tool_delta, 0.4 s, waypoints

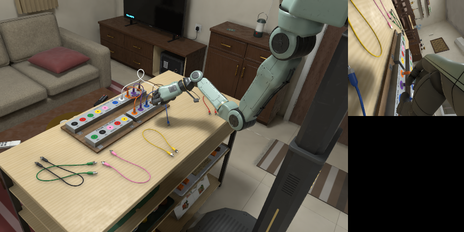R -13 840 1283, -47 81 36, -79 -20 -58, 7, tips 23 37 129, 24 75 131, 8 52 89, -13 48 79. Base. Camera 931, 5 58 81, 100 -9 0

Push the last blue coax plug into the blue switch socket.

R524483503508545525500t500500500i500500500m500500500r500500500 B500500500
